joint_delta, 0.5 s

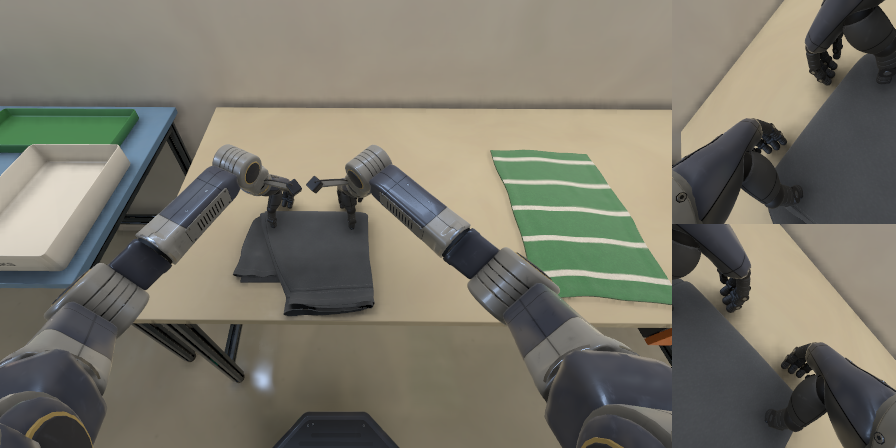R joints 8 54 -58 58 30 -68 29, 617 -30 826, -15 -3 -99, 97 20 -15, 65, tips 15 7 124, 21 87 125, 4 86 125, -13 87 122, -26 83 111. L joints 27 54 -65 64 43 -65 8, 619 142 826, -14 5 -99, -93 34 15, 64, tips 15 -7 124, 21 -87 125, 4 -86 125, -13 -87 122, -28 -89 109. Torso joints 582. Base. Head 0 52. Camera 110 1 1436, 61 0 -79, 0 -100 0

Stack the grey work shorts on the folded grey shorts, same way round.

R500493499493496511499499t500500499i500500500r500500500l499503499 L497494499490497512496499t500500500i500500500m500501500r500500500l500500500 B500500500 E500500
